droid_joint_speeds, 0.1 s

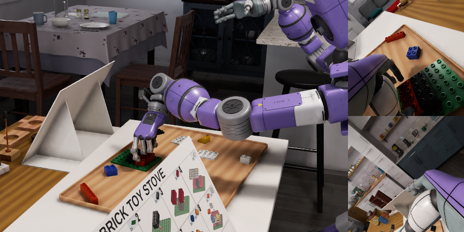R joints 77 71 3 116 -83 63 -91, 496 -248 417, 28 94 -21, 94 -31 -12, 96, tips 15 -12 123, 21 106 124, 4 106 125, -13 107 122. L joints 106 14 -65 56 31 -111 106, 659 188 32, -3 -4 -100, -19 -98 4, 36, tips 14 -14 110, 16 -86 114, 6 -45 64, -10 -42 57. Torso joints 323. Base. Camera 190 1570 680, 25 -91 -33, -96 -28 3

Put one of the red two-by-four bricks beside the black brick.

[0.00, 0.00, -0.01, 0.00, 0.00, 0.00, 0.00, 0.00, 0.000, 0.000, 0.000, 0.000, 0.000, 0.000, 0.000, 0.000, 0.000, 0.000, 0.000, 0.000, 0.05, -0.01, 0.02, -0.02, 0.00, -0.03, -0.03, 0.59, 0.000, 0.000, 0.000, 0.000, 0.000, 0.000, 0.000, 0.000, 0.000, 0.000, 0.000, 0.000, 0.000, 0.000, 0.000, 0.00]
